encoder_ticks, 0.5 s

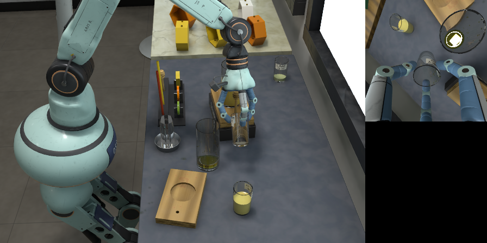R joints 8 17 102 -27 51 -89, 469 -160 172, 4 -38 -93, -13 92 -38, 45, tips 0 -30 146, 27 15 146, -27 16 146. Torso joints 272. Base. Camera 306 -1176 997, 0 78 -63, 100 -3 -4
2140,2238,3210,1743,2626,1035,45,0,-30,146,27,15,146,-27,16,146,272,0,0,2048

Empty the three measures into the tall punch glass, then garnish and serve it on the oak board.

2230,2339,3142,2038,2612,761,30,0,-18,142,14,7,141,-13,6,140,272,0,0,2048
